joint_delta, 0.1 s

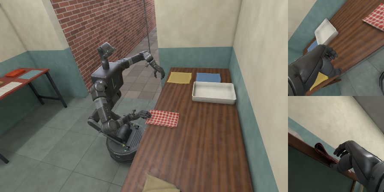R joints 43 41 -106 108 -75 -96 115, 425 -142 7, 94 0 -34, 34 0 94, 32, tips 15 22 124, 21 70 125, 4 70 125, -13 70 122, -28 73 109. L joints 91 61 -71 125 70 -89 55, 438 229 203, -8 4 -100, -99 9 8, 43, tips 15 -18 124, 21 -76 126, 4 -76 126, -13 -76 122, -28 -78 109. Torso joints 253. Base. Camera 829 -1100 986, -33 75 -58, 94 31 -13

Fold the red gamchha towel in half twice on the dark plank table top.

R499501500501499499500492t500506500i500495500m500495500r500494500l500495500 L500500500500500500500499t500500500i500501500m500501500r500500500l500501500 B500500500
